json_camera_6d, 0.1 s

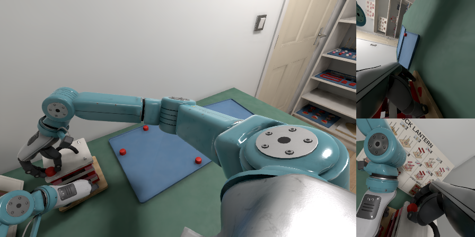R -370 150 495, 1 79 61, -94 21 -26, 19, tips 14 30 124, 24 63 125, 7 64 125. L -313 248 561, -28 43 86, -82 36 -45, 45, tips 10 -5 124, 13 -88 125, 6 -43 73. Base. Head -59 37. Camera 560, 0 -80 -60
{"right": {"position": [-0.370, 0.150, 0.495], "rotation": [0.328, 0.572, -0.752, -0.945, 0.205, -0.256], "gripper": 0.019, "thumb": [0.014, 0.030, 0.124], "index": [0.024, 0.063, 0.125], "middle": [0.007, 0.064, 0.125]}, "left": {"position": [-0.313, 0.248, 0.561], "rotation": [0.505, 0.827, -0.247, -0.816, 0.364, -0.449], "gripper": 0.045, "thumb": [0.010, -0.005, 0.124], "index": [0.013, -0.088, 0.125], "middle": [0.006, -0.043, 0.073]}, "base": [0.000, 0.000, 0.000], "head": [-1.028, 0.649]}

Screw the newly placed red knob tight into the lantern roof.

{"right": {"position": [-0.371, 0.149, 0.495], "rotation": [-0.128, 0.594, -0.794, -0.992, -0.070, 0.107], "gripper": 0.003, "thumb": [0.018, 0.041, 0.121], "index": [0.023, 0.059, 0.124], "middle": [0.006, 0.059, 0.123]}, "left": {"position": [-0.314, 0.258, 0.565], "rotation": [0.506, 0.822, -0.262, -0.815, 0.357, -0.456], "gripper": 0.045, "thumb": [0.016, -0.005, 0.124], "index": [0.015, -0.087, 0.126], "middle": [0.006, -0.043, 0.072]}, "base": [0.000, 0.000, 0.000], "head": [-1.025, 0.649]}
